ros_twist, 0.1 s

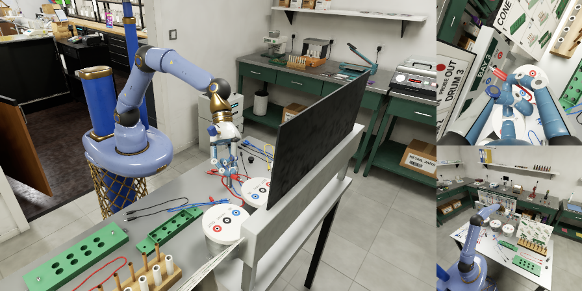R 711 -64 321, 52 -36 -77, -82 5 -58, 12, tips 0 28 100, 7 0 142, -7 0 142. Base. Camera 1102 -564 794, -57 64 -51, 75 67 2

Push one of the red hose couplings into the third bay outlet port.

twist: {linear: {x: 0.026, y: -0.088, z: -0.215}, angular: {x: -0.32, y: -0.03, z: 0.39}}
gripper: {position: 0.014}
thumb: {thumb_x: 0.000, thumb_y: 0.000, thumb_z: 0.000}
index: {index_x: 0.000, index_y: 0.000, index_z: 0.000}
middle: {middle_x: 0.000, middle_y: 0.000, middle_z: 0.000}
cmd_vel: {linear: {x: 0.000, y: 0.000}, angular: {z: 0.00}}
